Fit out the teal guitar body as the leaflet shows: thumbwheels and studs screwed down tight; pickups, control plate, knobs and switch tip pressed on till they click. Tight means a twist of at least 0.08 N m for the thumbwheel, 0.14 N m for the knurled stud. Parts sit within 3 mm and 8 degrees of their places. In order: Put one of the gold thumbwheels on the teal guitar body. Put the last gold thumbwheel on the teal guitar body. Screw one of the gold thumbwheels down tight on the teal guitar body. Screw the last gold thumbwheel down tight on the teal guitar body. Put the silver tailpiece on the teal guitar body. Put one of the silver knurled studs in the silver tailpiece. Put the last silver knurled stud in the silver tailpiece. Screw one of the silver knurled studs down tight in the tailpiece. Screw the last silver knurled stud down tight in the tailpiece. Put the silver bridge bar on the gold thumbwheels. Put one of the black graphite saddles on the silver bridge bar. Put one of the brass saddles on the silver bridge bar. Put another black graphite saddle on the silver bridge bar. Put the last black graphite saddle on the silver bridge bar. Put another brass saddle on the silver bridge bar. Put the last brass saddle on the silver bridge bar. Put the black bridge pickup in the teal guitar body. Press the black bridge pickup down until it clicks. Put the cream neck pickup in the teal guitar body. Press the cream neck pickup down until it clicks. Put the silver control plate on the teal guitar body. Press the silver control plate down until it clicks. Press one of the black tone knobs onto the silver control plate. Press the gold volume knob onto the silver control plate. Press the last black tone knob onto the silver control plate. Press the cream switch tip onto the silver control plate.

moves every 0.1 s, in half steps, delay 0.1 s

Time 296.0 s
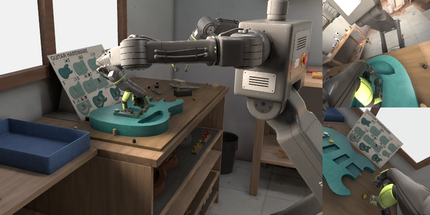C517 R522578658500600499404501528027t515526624i524568625m506568625r490540566l479539560e614536685 L474604578500600501406500467012t518472607i518436607m506455562r490457556l478458551e480538508

Re496500499 L497498496502384500500i500499500m500501505r500501502l500500503e518488397
L498496498502392500500i499499500m500501506r500502506l501502505
L500496498502400500500m500500506r500504506l501503505
L500498500502414500500m500500506r500502506l501502504e518468452
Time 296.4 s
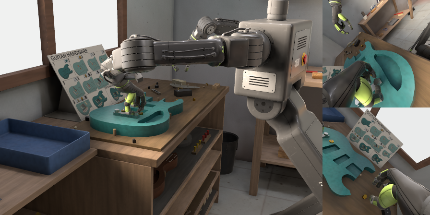C517 R522578658500600499404501528027t515526624i524568625m506568625r490540566l479539560e614536685 L474604578500600500459500409012t518472607i518434608m506456568r490459561l478460555e484535489

L500496500502432500500m500500505r500499503
L500496498500442502500m500501504r500499503l500500502e508460487
L503498496500446502500t499499500m500500502r500500502l500500502
L502498498500446500500e506492487
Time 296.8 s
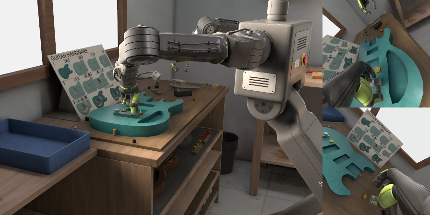C517 R522578658501600499404501528027t515526624i524568625m506568625r490540566l479539560e614537685 L473604577499600500504500400011t518472607i517434608m506457573r490459565l478461558e486527485

L504498499500444498500m500500501r500501501e504520486
L502498498500442500500
L498498498500442502500r500500501
L498498498500438502500
